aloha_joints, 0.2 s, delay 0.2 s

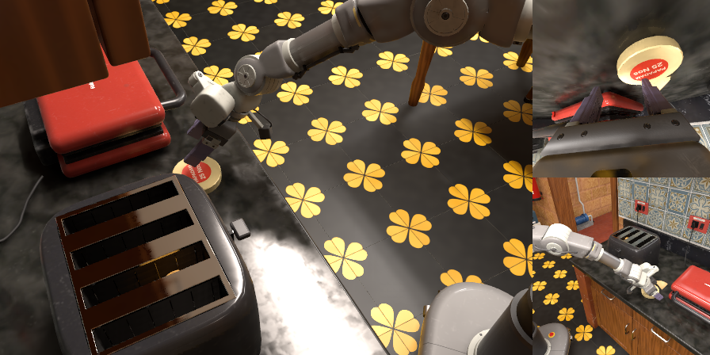R joints 6 86 10 43 22 18 -47, 808 18 46, 58 20 -79, -33 94 0, 70. Torso joints 217. Camera 436 650 758, 21 -63 -75, -95 -32 0
[0.107, 1.506, 0.177, 0.757, 0.381, 0.308, -0.819, 0.74, 0.217]

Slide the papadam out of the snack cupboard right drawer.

[0.147, 1.497, 0.292, 0.814, 0.343, 0.306, -0.973, 0.21, 0.217]
